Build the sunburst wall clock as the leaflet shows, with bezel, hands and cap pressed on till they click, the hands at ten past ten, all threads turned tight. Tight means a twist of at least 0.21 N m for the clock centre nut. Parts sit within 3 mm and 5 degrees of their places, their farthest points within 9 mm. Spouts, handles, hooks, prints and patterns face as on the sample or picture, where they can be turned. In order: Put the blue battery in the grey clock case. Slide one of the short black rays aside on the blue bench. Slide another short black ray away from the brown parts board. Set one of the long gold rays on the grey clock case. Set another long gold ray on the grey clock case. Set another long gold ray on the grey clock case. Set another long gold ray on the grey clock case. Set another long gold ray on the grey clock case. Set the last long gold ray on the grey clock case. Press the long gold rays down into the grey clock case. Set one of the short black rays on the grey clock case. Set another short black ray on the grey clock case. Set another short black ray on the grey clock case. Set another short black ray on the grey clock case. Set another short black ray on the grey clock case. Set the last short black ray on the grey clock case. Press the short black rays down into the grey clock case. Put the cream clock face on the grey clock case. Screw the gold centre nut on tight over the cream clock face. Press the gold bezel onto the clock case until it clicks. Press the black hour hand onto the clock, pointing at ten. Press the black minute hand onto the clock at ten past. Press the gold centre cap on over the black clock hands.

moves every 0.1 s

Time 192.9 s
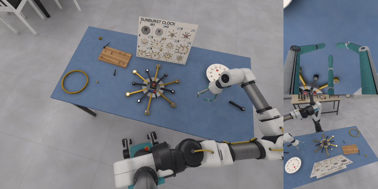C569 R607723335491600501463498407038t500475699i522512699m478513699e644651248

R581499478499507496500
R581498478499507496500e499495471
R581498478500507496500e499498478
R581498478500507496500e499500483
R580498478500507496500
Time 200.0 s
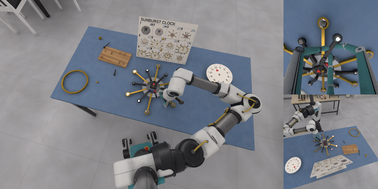C569 R537723328496599512405501467018t500489697i515508700m484508700e625658301

R467515500501505501500
R482510499
R492505499
hold
hold
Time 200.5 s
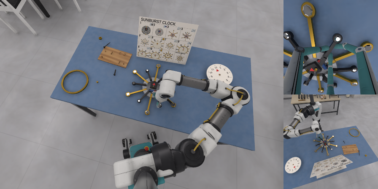C569 R528727328496599513404500472018t500489697i515508700m484508700e619661309

hold
hold
R500501499500499502500
R500503498499498504500
R501506498499498504500
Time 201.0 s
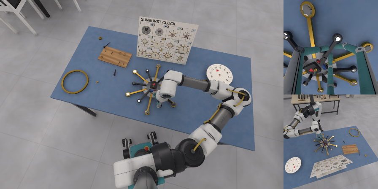C569 R529728328494599513404498471018t500489697i515508700m484508700e620661307

R500506498
R500505499500499501500
R499503499
R499501499
R499500499
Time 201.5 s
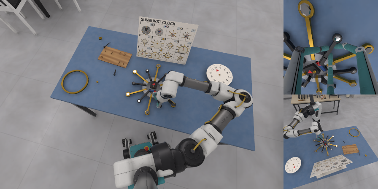C569 R528730328492599512405496469018t500489697i515508700m484508700e621662305

hold
hold
hold
Rt500504499i500501500m500501500
R499500499t500499500i499500500m500499500
Ri501500500m499500500
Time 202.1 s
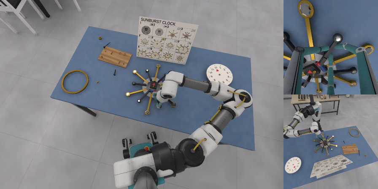C569 R528730328492599512405496469019t500489697i516510700m484509700e621662306

R499499499t500498500i502499500m498500500
R499498499t500498500i503500500m497500500
R499496499t500497500i503501500m497501500
R499493499t500491501i506504499m494503499
R499488499t500491501m496503499
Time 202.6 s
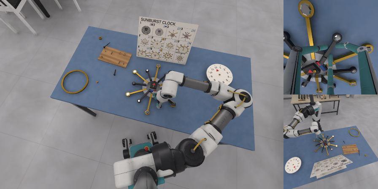C569 R528729328492599512405496469031t500481698i521511700m479511700e621662306

R499480501499499499500t500493502i503502500
R497474505498497498500t500497501
R495474515495493496500t500498501
R492479522492490494500
R492487523491489493500
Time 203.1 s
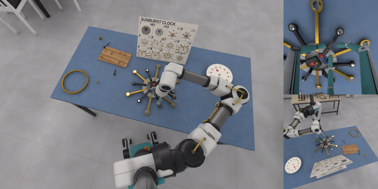C569 R527720333496600505407498462038t500475699i522512700m478512699e617660310

R492493518493491494500e481496519
R495497510496494496500
hold
hold
hold
hold
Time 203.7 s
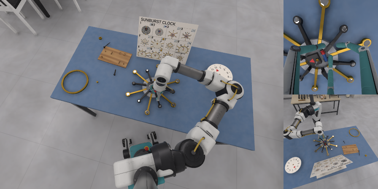C569 R526720336500600500410500456038t500475699i522512700m478512699e611659316

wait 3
R500499499
hold
hold
R498499504500498500500t500494500i504503499m496503500
R496499510500495500500t500489500i509506499m491506500
R493499522500488500500t500484500i513508500m487508500
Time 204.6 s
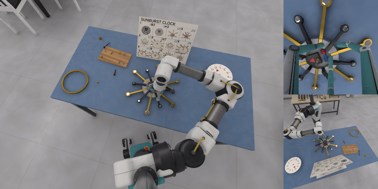C569 R526720338500600500411500454048t500469699i526515699m474515699e611659316

R490500533500483500500t500483500i515509500m485509500
R488500540500479500500t500483500i515509500m485509500
R488502541501479500500t500483500i515509500m484509500
R490505534501482500500t500483500i515509500m485509500
R493507524501487500500t500483500i516509500m485509500
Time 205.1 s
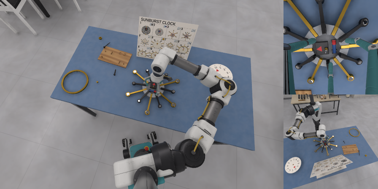C569 R522720351500600499425499434098t500444700i547528700m452527700e604660321

R496506513t500483500i516509500m485509500
Rt500484500i515509500m485509500
Rt500484500i515508500m485509500
Rt500484500i515508500m485509500
Rt500485500i513508500m486508500
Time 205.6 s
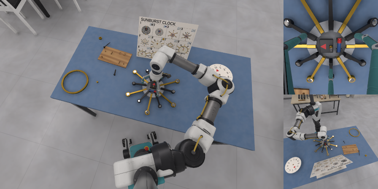C569 R521723356500600500430500428161t500413700i575543700m425544700e603660323

hold
Ri503502500
R499500498
R498503498
R498506498
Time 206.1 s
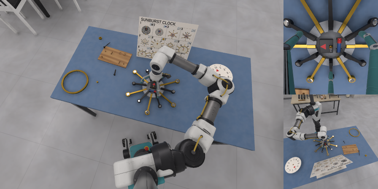C569 R521723356500600500430500428175t500404700i583548700m416549700e603661323

R498508499
R499509499
R499511499
R499512499
R499512499
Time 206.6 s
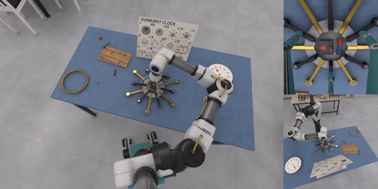C569 R521727356500600500430500428175t500403699i584549700m416549700e602662323

R499514499m501499500
R500518499
R500522499m501499500
R501525499i497499501
R501526499t500504501i496499501
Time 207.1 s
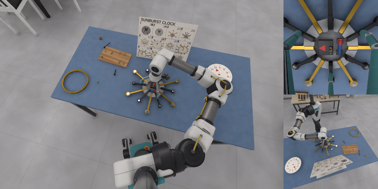C569 R520729358499600501430500428175t500401698i587549698m413550697e603664324

Ri495499502m504498502
Rt500505502i493498503m506497503
Rt500506503m507496504
Ri491497504m508495504
Rt500507503i490496504
Rt500508503i489496505m509494504
R500520499499500498500i488496505m510494504
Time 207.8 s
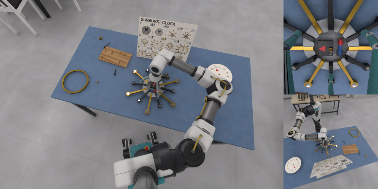C569 R521730359499600501430500428175t500401699i588550697m412551698e603664325

R500523499499500496500t500509503i487495506m511493505
R500524499498500494500i486495505m512493505
R500524499t500510504i485494506m512492506
Rt500509503i484494506m513492506
Rt500510503i483493506m514491506
Rt500510503i482493506m515490506
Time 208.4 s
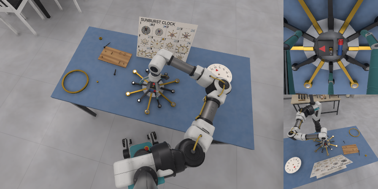C569 R520730359500600500430500428175t500402699i588550698m413551698e601664326

Ri481493506
Rt500511504i480492507m516489507
Rm517489507
Rt500511503i483493505m515491505
R501519499499500497500t500512502i486493503m513493503
R501513498500500499500t500515501i484492502m515491502
R501511498500500500500t500513504i483491506m517490506
R501509498t500530507i462478509m538478509
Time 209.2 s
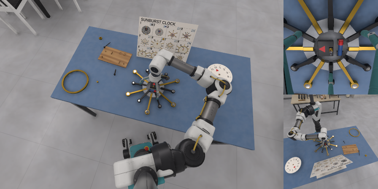C569 R520730358500600501430500428175t500403696i587550695m414550696e602664324

R501511498t500548507i440466508m558466507
R501514498t500554505i432461504m565462503
R500517498m562464502
R499519497t500546503i440465502m557466501
Rt500542504i444467503m553468502
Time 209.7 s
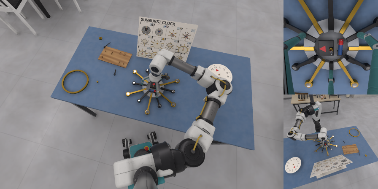C569 R521729358500600501430500429163t500413699i578545699m425544700e602664324

R500519498t500540504i448469504m549471503
Rt500536505i453473505m544474504
Rt500533505i456475505m541476504
Rt500531505i459476506m538477505
Rt500529505i461477506m536478505
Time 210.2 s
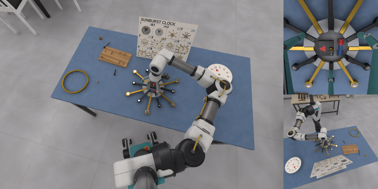C569 R520729359499600500430500429164t500412699i578545699m425544700e602664324

Rt500523504i469482506m529483505
R500519497t500509502i488493503m511494503
R500520497t500500501i500501500m500501500
R500522498t500500501i501501500m499501500
R501524498t500500501i501501501m499501501
Rt500500501i500501501m500500501e502505498
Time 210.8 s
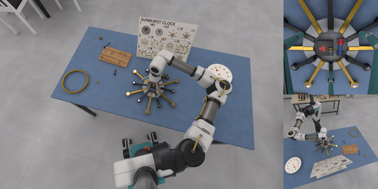C569 R520730359499600501430500428173t500408698i582547697m421546698e602664325

Rt500497501i501501502m499501502
R502516498t500495501i500501503m499500503
R502508499t500495501i498500504
R502502499t500496501i495498504
R502496499i494497504m505498503
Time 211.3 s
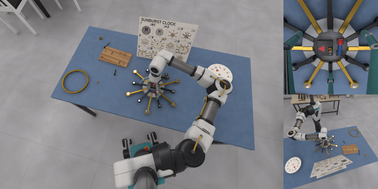C569 R521730357500600501430501428175t500404700i587551698m413550698e603663324

R502488499499499500500i494497503m506497503
R502481499500498500500i494497503
R500481499500492500500t500501500i497498501
R499486498500484500500t500502500i501500499m499500499
R498494498500472500500i502501498
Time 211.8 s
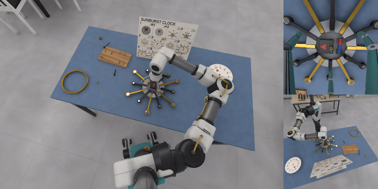C569 R521724356500600500436500423175t500403700i581547701m418547701e602661323

R499498498500461500500
R499499498500452500500
R499500499500448500500e501498499
R499500499500451500500
R499500499500456500500
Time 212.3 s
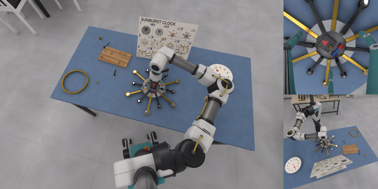C569 R521724356500600500488500401175t500403700i583548700m417548700e602660323

R500500499500467500500
R500500499500477500500
R499502499500487500500
R499506499
R499509499
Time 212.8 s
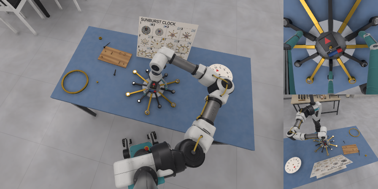C569 R521725356500600500527500404175t500403700i583548700m417548700e602661323

R499512499
R499512499
R499514498
R500518498500501499500t500501500
R500522499i498498501
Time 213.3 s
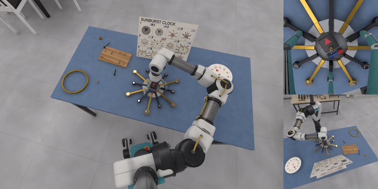C569 R520727357500600500528501404175t500402700i586550699m416548700e602662324

R501526499t500502500
R502529499i496498502m501499500
R502528499t500503501i494497503
Rt500504502i493497503m503497501
Rt500505502i491496504m506495503
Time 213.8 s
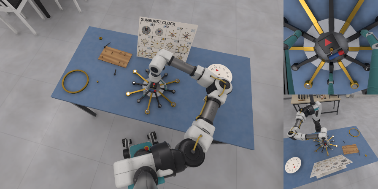C569 R521730359500600501527501404175t500401698i588550697m412552697e602663325

Rt500506502i490496504m508494504
Rt500506503i489495505m509493505
Rt500507503i488495505m510493505
R502519498t500510502i488494503m512492504
R502514499t500515501i485492502m516490503
R502511498t500508503i489494505m512492506
R502509498t500524506i469483509m532481509
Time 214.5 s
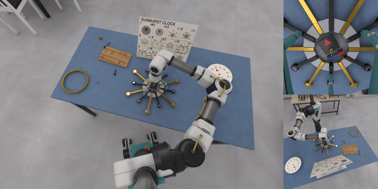C569 R521730358500600501528501404175t500403697i587550696m412551695e603663324

R501510498t500541508i448470509m553469509
R501513498t500555505i432461504m569460504
R501516498t500549504i435463503m564463503
R501518498i439464502m562464502
R501519497t500542504i442466503m556466503
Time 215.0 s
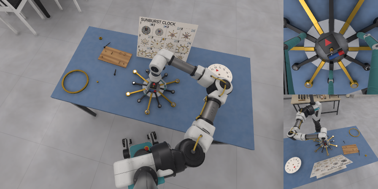C569 R521729358500600500527500404164t500414700i578546699m424545699e602663324

Rt500540504i445467503m553468503
Rt500538504i447469504m551469504
Rt500537504i449469504m550470504
Rt500536504i450470504m548471504
Rt500535504i451471504
Ri452471505m547472505
Rt500519503i473484505m526485505
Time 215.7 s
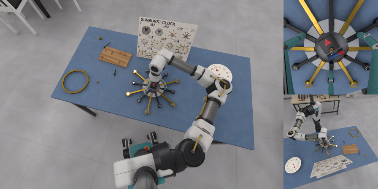C569 R521729359500600500527500404164t500414699i578546699m424545699e602663325

R501520498t500502501i498499501m502499501
R501521498t500499500i501501500m499500500
R501523497t500499501i501501501m499501501
R501524498t500499501i500500501m499500501
R502524498t500499501i499500502m500500501
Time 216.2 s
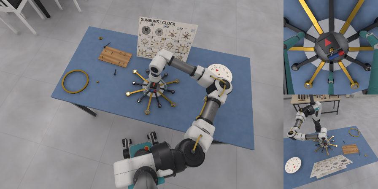C569 R520730359500600501527501404175t500409699i585550697m418548697e602664325

R502519498t500494501i498499503m498500502
R502512498t500493501
R502504499t500492500i494497504m501499503
R501495500i493496504m504498504
R501487500499497499500i493496504m505498503
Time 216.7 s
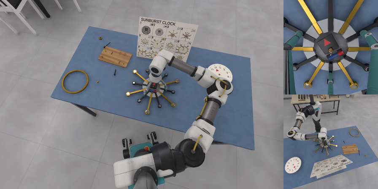C569 R521730358500600501528501404175t500403700i586550698m413549698e603663324

R500480499499490500500m506498503
R499477497500483500500t500501500i498499501m503499501e501488500
R499479497500479500500t500502500i502501498m500500499
R499485498500481500500t500503500
Ri503501498
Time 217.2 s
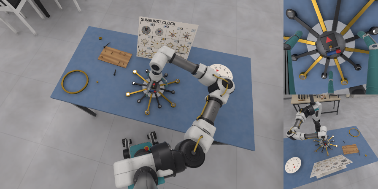C569 R521723356500600500545500410175t500402700i581547701m418548701e602659323

Rm499501499
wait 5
R499500498
hold
hold
R499500499
hold
hold
R499495499
